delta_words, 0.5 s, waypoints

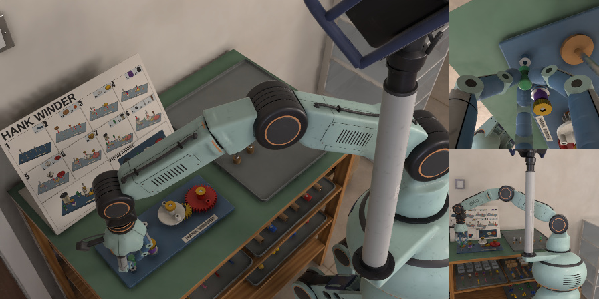R -213 1087 598, 1 100 0, 12 0 99, 11, tips 0 -13 146, 12 7 146, -12 7 146. Base. Camera 1162, 0 76 65, 100 0 0

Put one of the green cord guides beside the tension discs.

R left 1 down 9 tipleft 1 close 11t500508496i490494494m510494494
